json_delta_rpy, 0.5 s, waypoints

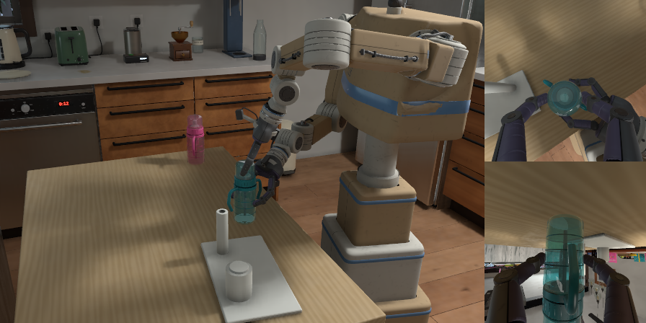R 428 111 65, 64 61 -47, -69 72 0, 55, tips 0 -38 146, 0 34 146. L 431 113 161, 38 -12 -92, -31 -95 0, 46, tips 0 30 145, 0 -32 145. Base. Camera 611 1265 659, -13 -91 -38, -99 14 1

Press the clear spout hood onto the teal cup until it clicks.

{"right": {"position": {"x": -0.3, "y": -0.6, "z": -1.2}, "rotation": {"roll": -0.2, "pitch": 0.0, "yaw": 0.0}, "grip": 0.32, "thumb": {"thumb_x": 0.0, "thumb_y": 21.4, "thumb_z": -4.6}, "index": {"index_x": 0.0, "index_y": -30.5, "index_z": -9.1}}, "left": {"position": {"x": -0.8, "y": 1.3, "z": 2.4}, "rotation": {"roll": 0.1, "pitch": 0.3, "yaw": 0.0}, "grip": 0.24, "thumb": {"thumb_x": 0.0, "thumb_y": -30.2, "thumb_z": -10.7}, "index": {"index_x": 0.0, "index_y": 44.6, "index_z": -18.8}}, "base": {"forward": 0.1, "left": -0.2, "turn_left": 0.0}}
